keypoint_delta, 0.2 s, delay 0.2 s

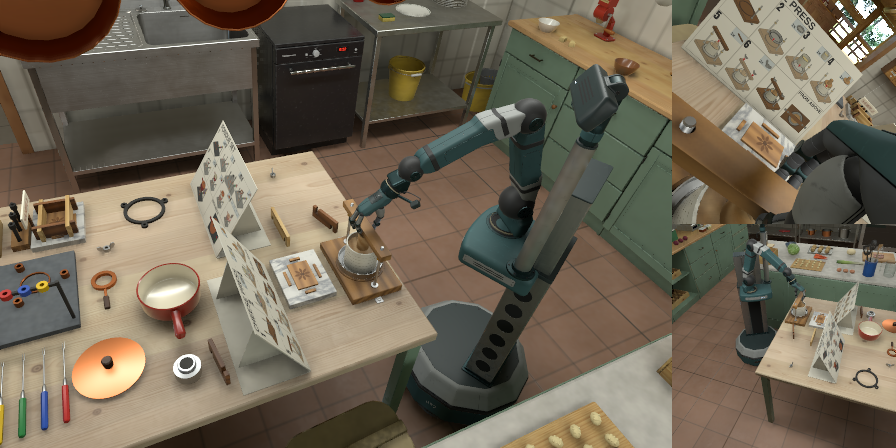R 181 1005 1077, -1 100 5, -96 1 -29, 31, tips 15 24 124, 21 69 125, 4 72 125. Base. Camera 1201, 6 68 73, 100 -8 0

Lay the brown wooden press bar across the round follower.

R500506500485501495514500504t501520495i500486497m501492498 B500500500
